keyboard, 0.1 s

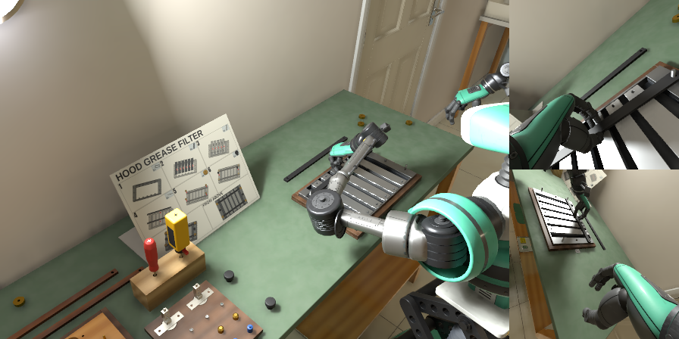R 744 839 1349, 0 100 0, -99 0 13, 40, tips 14 20 124, 24 74 126, 7 75 125, -10 40 66, -21 40 59. L 311 946 1197, 1 100 -2, 71 -2 -71, 14, tips 15 -31 125, 23 -60 125, 6 -60 126, -10 -43 57, -22 -41 52. Base. Camera 991, 1 62 78, 100 -1 0

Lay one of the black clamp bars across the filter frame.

R> a3 x1 thumb 0 1 0 index 0 -2 0 middle 0 -1 0 L> x13
